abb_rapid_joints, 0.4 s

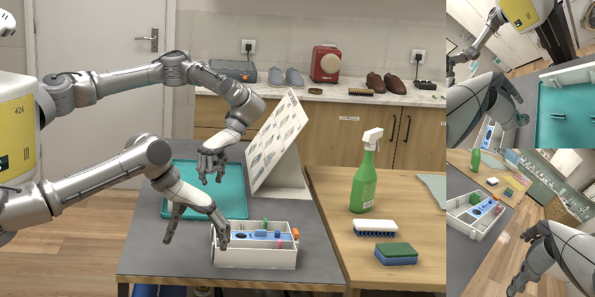R joints 73 43 -48 85 -118 75 -149, 711 -63 134, 1 1 -100, 93 37 2, 104, tips 9 -10 133, 25 112 135, 7 113 135, -11 113 131. L joints 82 74 -74 95 138 -81 -89, 583 293 123, 6 -8 -99, 53 85 -4, 15, tips 15 -28 134, 16 -72 136, 7 -48 81, -11 -44 71. Torso joints 645. Base. Camera 1211 -1119 760, -37 87 -33, 91 41 6
T_ROB_R: MoveAbsJ [73.4,42.7,-48.5,84.8,-118.1,74.7,-149.5], vmax, fine, tool0;
T_ROB_R: g_MoveTo 103.7;
T_ROB_R: Set_thumb [8.8,-10.0,133.1];
T_ROB_R: Set_index [24.9,112.3,134.9];
T_ROB_R: Set_middle [6.5,112.7,135.3];
T_ROB_R: Set_ring [-11.4,113.1,131.3];
T_ROB_L: MoveAbsJ [81.6,73.9,-73.5,94.7,138.5,-81.0,-89.0], vmax, fine, tool0;
T_ROB_L: g_MoveTo 15.2;
T_ROB_L: Set_thumb [14.9,-28.4,134.4];
T_ROB_L: Set_index [16.4,-72.1,135.5];
T_ROB_L: Set_middle [6.6,-47.5,80.6];
T_ROB_L: Set_ring [-10.7,-43.6,71.3];
Set_torso [645.2];
Set_base [0.0,0.0,0.0];

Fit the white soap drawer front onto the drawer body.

T_ROB_R: MoveAbsJ [73.6,42.7,-48.4,84.7,-118.0,74.8,-149.5], vmax, fine, tool0;
T_ROB_R: Set_thumb [8.8,-9.9,133.1];
T_ROB_R: Set_index [24.9,112.2,134.9];
T_ROB_R: Set_ring [-11.4,113.0,131.4];
T_ROB_L: MoveAbsJ [80.8,79.9,-73.6,105.4,140.5,-90.2,-97.7], vmax, fine, tool0;
T_ROB_L: g_MoveTo 15.1;
T_ROB_L: Set_thumb [14.4,-28.2,134.4];
T_ROB_L: Set_index [16.1,-72.6,135.6];
T_ROB_L: Set_middle [6.5,-47.4,80.5];
T_ROB_L: Set_ring [-10.7,-43.7,71.8];
Set_torso [643.4];
